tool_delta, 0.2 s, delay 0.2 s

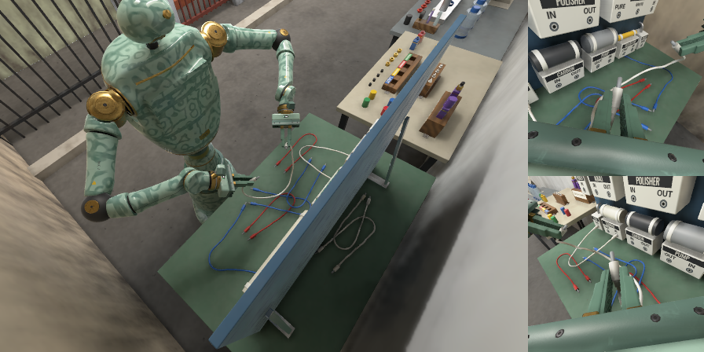R -100 795 453, 87 44 21, 24 1 -97, 12. L 43 804 624, -2 46 -89, -100 1 3, 12. Base. Camera 1859, -5 86 51, 100 6 0

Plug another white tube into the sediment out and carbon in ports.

R499508498463497519488 L499491498537497481488 B500500500
